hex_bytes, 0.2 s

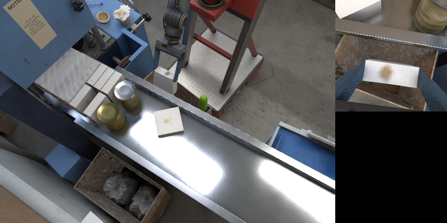R -131 1089 647, -26 86 -44, -86 1 52, 101. Camera 1969, -10 92 38, 99 11 0

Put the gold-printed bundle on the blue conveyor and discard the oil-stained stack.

6F17FD9C68047EE7EA47A
